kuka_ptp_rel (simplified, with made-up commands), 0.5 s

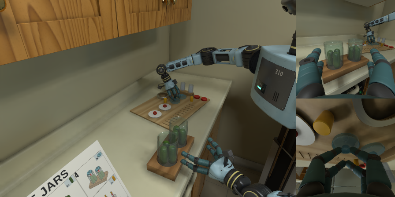R joints 70 64 -87 59 -82 101 -75, 393 -483 49, -47 17 -87, -35 -94 0, 16, tips 18 -16 131, 19 17 131, -19 6 128, -19 -6 128. L joints -5 73 -39 121 22 27 114, 406 128 137, 53 -85 0, -85 -53 0, 112, tips 19 66 131, 19 -66 131, -19 -66 131, -19 66 131. Torso joints 807. Base. Camera 576 637 622, 1 -89 -46, -100 0 -3

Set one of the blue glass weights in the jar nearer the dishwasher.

R: PTP_REL {A1 4.06, A2 1.28, A3 3.26, A4 13.60, A5 3.17, A6 4.40, A7 15.86}
R: GRIP(1.5)
R: SET_thumb({thumb_x 0.0, thumb_y -4.0, thumb_z 1.9})
R: SET_index({index_x 0.0, index_y 6.6, index_z 2.5})
R: SET_middle({middle_x 0.0, middle_y 6.2, middle_z 2.9})
R: SET_ring({ring_x 0.0, ring_y -6.2, ring_z 2.9})
L: PTP_REL {A1 -0.05, A2 0.03, A3 0.02, A4 -0.03, A5 0.03, A6 0.09, A7 -0.02}
